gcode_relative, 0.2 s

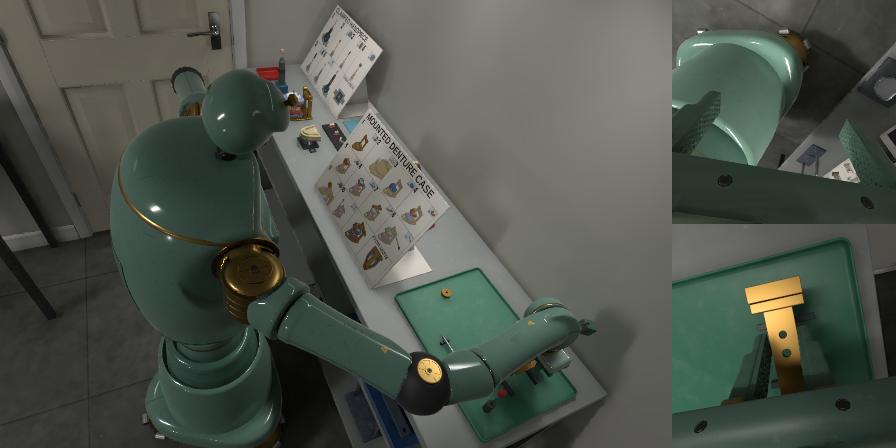R 655 -463 928, 37 0 -93, 3 -100 2, 25. L 113 339 650, -8 -26 -96, 96 24 -15, 110. Base. Camera 8 -649 1744, 33 61 -72, 93 -36 11

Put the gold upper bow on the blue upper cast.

T1 G91 G1 X-4.3 Y6.0 Z51.1 A-1.8 B0.3 C-2.6 S0.3
